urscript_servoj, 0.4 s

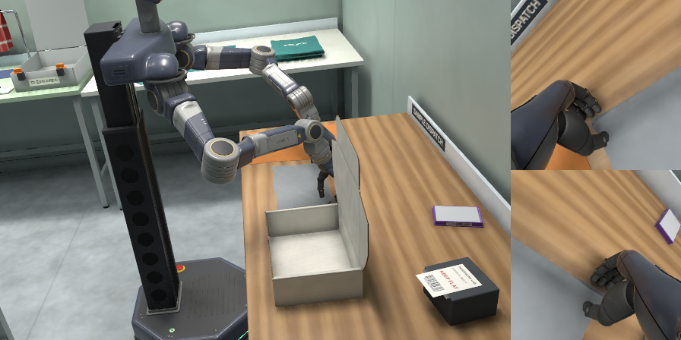R joints 57 69 -94 86 57 -66 36, 525 -274 21, -26 1 -97, 97 -3 -26, 33, tips 15 23 124, 21 71 125, 4 71 125, -12 71 121, -27 73 109. L joints 4 77 -99 68 60 -69 70, 532 -42 21, -26 1 -97, -96 3 26, 32, tips 15 -23 124, 21 -70 125, 4 -70 126, -13 -71 121, -27 -73 109. Torso joints 557. Base. Camera 312 -1643 860, 0 88 -47, 99 -5 -10
servoj([0.9922, 1.2076, -1.6422, 1.4993, 0.9891, -1.1550, 0.6220]) # right
rq_move(168) # right
set_thumb([0.015, 0.023, 0.124]) # right
set_index([0.021, 0.071, 0.125]) # right
set_middle([0.004, 0.071, 0.125]) # right
set_ring([-0.012, 0.071, 0.121]) # right
set_little([-0.027, 0.073, 0.109]) # right
servoj([0.0719, 1.3486, -1.7222, 1.1848, 1.0470, -1.1971, 1.2227]) # left
rq_move(169) # left
set_thumb([0.015, -0.023, 0.124]) # left
set_index([0.021, -0.070, 0.125]) # left
set_middle([0.004, -0.070, 0.126]) # left
set_ring([-0.013, -0.071, 0.121]) # left
set_little([-0.027, -0.073, 0.109]) # left
set_torso([0.557])
set_base([0.000, 0.000, 0.0000])

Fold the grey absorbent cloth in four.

servoj([0.9922, 1.2089, -1.6408, 1.5028, 0.9894, -1.1583, 0.6240]) # right
rq_move(167) # right
set_thumb([0.015, 0.022, 0.125]) # right
set_little([-0.028, 0.073, 0.109]) # right
rq_move(168) # left
set_thumb([0.015, -0.023, 0.125]) # left
set_index([0.021, -0.071, 0.126]) # left
set_ring([-0.013, -0.070, 0.122]) # left
set_base([0.000, 0.000, 0.0001])
